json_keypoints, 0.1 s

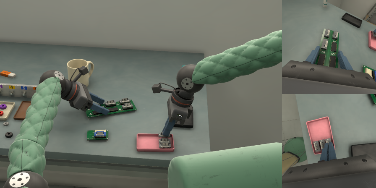R 550 -486 37, 24 20 -95, 65 -76 0, 1. L 822 -472 22, -44 -68 -59, -84 54 0, 59. Camera -159 525 947, 53 -66 -53, -77 -64 2
{"right": {"points": [521.4, -509.5, 151.6, 542.9, -477.6, 37.5, 556.7, -493.8, 37.5]}, "left": {"points": [874.1, -389.6, 92.6, 788.5, -450.4, 22.2, 855.1, -492.8, 22.3]}}

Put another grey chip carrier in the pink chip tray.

{"right": {"points": [522.0, -510.1, 144.5, 543.9, -478.6, 30.4, 557.0, -494.2, 30.4]}, "left": {"points": [873.2, -391.2, 83.9, 788.4, -450.8, 11.6, 855.0, -493.2, 11.6]}}
